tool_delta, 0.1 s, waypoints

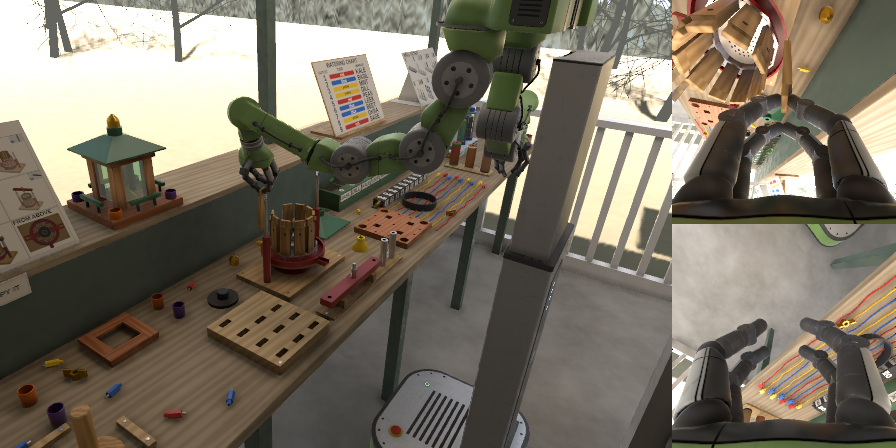R 671 584 1678, 0 100 0, -98 0 -18, 35, tips 18 -26 147, 18 26 147, -18 26 147, -18 -26 147. L -185 521 1290, 13 91 38, -96 1 29, 2, tips 18 9 147, 18 -9 147, -18 -7 146, -18 4 146. Base. Camera 785, 2 44 90, 100 -5 0

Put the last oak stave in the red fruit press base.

R500500500500500499501t500498500i500500500m500500500r500499500 L475485526512500528498t500489495i500516493m500512494r500488493 B500500500
